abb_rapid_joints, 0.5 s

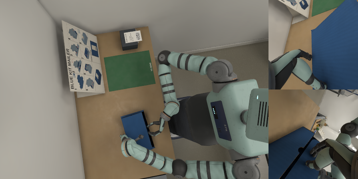R joints 50 43 -81 126 -7 -59 21, 419 -2 110, 94 7 -34, -7 100 0, 21, tips 12 22 104, 18 57 105, 4 55 104. L joints 63 8 -27 59 76 -118 34, 545 43 91, -33 32 -89, -65 61 46, 81, tips 13 6 103, 17 -88 104, 3 -90 105. Torso joints 313. Base. Camera 516 -92 1209, -5 -15 -99, -98 18 2
T_ROB_R: MoveAbsJ [50.3,43.4,-80.6,125.7,-6.9,-58.8,21.3], vmax, fine, tool0;
T_ROB_R: g_MoveTo 21.0;
T_ROB_R: Set_thumb [12.2,22.2,104.5];
T_ROB_R: Set_index [17.6,56.5,105.4];
T_ROB_R: Set_middle [3.7,55.1,103.9];
T_ROB_L: MoveAbsJ [62.8,8.2,-26.9,59.0,76.5,-118.3,33.8], vmax, fine, tool0;
T_ROB_L: g_MoveTo 80.6;
T_ROB_L: Set_thumb [12.5,6.4,102.5];
T_ROB_L: Set_index [16.9,-88.3,104.4];
T_ROB_L: Set_middle [3.5,-89.9,105.0];
Set_torso [312.9];
Set_base [0.0,0.0,0.0];

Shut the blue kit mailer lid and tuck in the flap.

T_ROB_R: MoveAbsJ [48.9,45.7,-80.8,130.9,-3.9,-61.8,21.0], vmax, fine, tool0;
T_ROB_R: g_MoveTo 22.1;
T_ROB_R: Set_thumb [12.3,22.3,104.5];
T_ROB_R: Set_index [17.6,56.2,105.6];
T_ROB_R: Set_middle [3.8,59.0,106.9];
T_ROB_L: MoveAbsJ [57.6,12.8,-30.3,69.9,75.5,-111.0,36.0], vmax, fine, tool0;
T_ROB_L: Set_thumb [15.5,6.5,102.5];
T_ROB_L: Set_index [19.0,-90.1,103.5];
T_ROB_L: Set_middle [3.2,-89.2,104.7];
Set_base [0.0,-0.1,0.0];
